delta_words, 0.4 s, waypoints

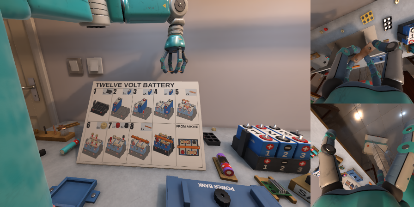R 456 -2 -172, 0 100 0, -99 0 -16, 126, tips 0 -75 122, 96 0 108, 0 74 123, -98 0 106. L 80 -28 463, 1 100 0, 94 -1 34, 64, tips 0 38 123, 14 0 124, 0 -39 123, -14 0 123. Base. Head 46 14. Camera 282, 0 25 97, 100 0 0

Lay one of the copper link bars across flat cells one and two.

R right 0 tipaway 0i502500498m500501499r500500500 L right 0 close 15t500493498i489500495m500510498r511500495 B504505435
